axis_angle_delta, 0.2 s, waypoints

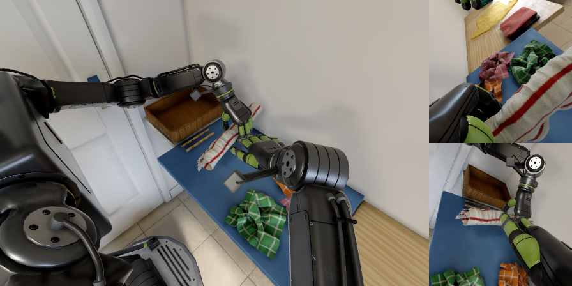R 399 -244 255, 4 8 -100, 49 87 9, 29, tips 56 104 74, 27 143 96, 4 153 102, -18 145 97, -40 122 85. L 536 -40 157, 0 3 -100, -8 100 3, 37, tips 17 -15 125, 21 -68 125, 4 -66 126, -13 -65 122, -28 -62 109. Base. Camera 150 -405 669, 44 54 -72, 75 -66 -4

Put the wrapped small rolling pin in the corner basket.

right position: 0.0 0.0 0.0; gripper: 2.9; thumb: 0.0 0.0 0.0; index: 0.0 0.0 0.0; middle: 0.0 0.1 -0.1; ring: 0.0 0.1 0.0; little: 0.0 0.0 0.0
left position: 0.2 2.9 -0.4; rotation: 0.95 0.03 -0.31 1.8; gripper: 2.2; thumb: -0.1 -3.0 -0.7; index: -0.1 1.6 -0.5; middle: 0.0 0.9 -0.4; ring: 0.0 0.3 -0.1; little: 0.0 0.1 0.0
base: 0.0 0.0 0.0
